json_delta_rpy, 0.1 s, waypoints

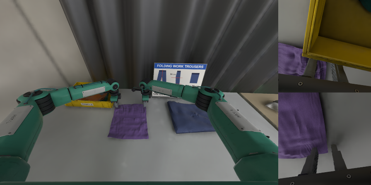R 667 -46 18, -4 0 -100, 100 1 -4, 28. L 661 187 18, -3 0 -100, 100 1 -3, 28. Base. Head 0 42. Camera 141 0 628, 74 0 -67, 0 -100 0

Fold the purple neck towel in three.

{"right": {"position": {"x": -7.3, "y": -0.4, "z": 1.1}, "rotation": {"roll": 0.0, "pitch": -1.0, "yaw": 0.0}}, "left": {"position": {"x": -9.3, "y": 0.5, "z": 1.0}, "rotation": {"roll": 0.0, "pitch": -1.0, "yaw": -0.5}}, "base": {"forward": 0.8, "left": 0.0, "turn_left": 0.0}, "head": {"pan": -0.3, "tilt": 0.0}}
